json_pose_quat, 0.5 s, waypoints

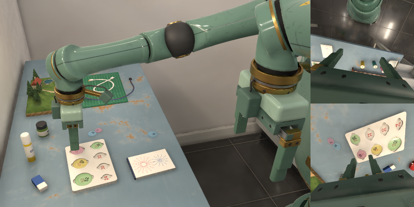R 658 -262 44, 7 2 -100, 0 100 2, 38. L 349 45 210, 0 0 -100, 0 100 0, 110. Camera 611 381 552, -21 -81 -55, -97 25 0
{"right": {"position": [0.658, -0.262, 0.044], "rotation": [0.037, 0.001, 0.999, 0.008], "gripper": 0.038}, "left": {"position": [0.349, 0.045, 0.210], "rotation": [0.001, 0.000, 1.000, 0.002], "gripper": 0.110}}

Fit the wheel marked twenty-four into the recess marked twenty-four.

{"right": {"position": [0.622, -0.307, 0.050], "rotation": [0.036, -0.153, 0.988, 0.013]}}
